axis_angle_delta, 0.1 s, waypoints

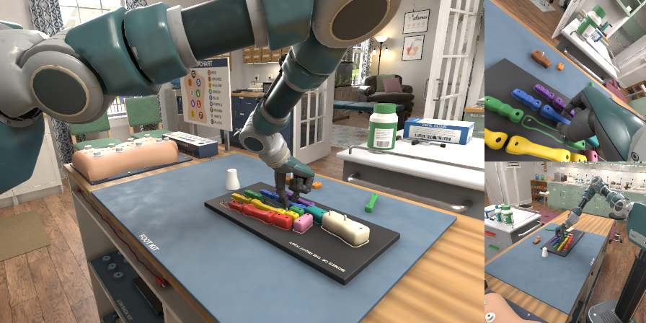R 340 -494 40, 0 -1 -100, 56 -83 1, 4, tips 15 32 124, 16 58 125, 7 45 63, -10 42 56, -22 42 51. Base. Camera -339 -373 362, 95 0 -30, -1 -100 -4

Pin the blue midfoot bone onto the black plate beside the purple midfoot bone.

position: 0.3 -1.9 3.0; rotation: 0.09 -0.21 -0.97 6.3; gripper: 0.7; thumb: 0.0 -0.1 0.0; index: 0.0 0.2 0.0; middle: 0.0 0.0 0.2; ring: 0.0 0.0 0.1; little: 0.0 -0.1 0.1
base: 0.1 0.1 0.0
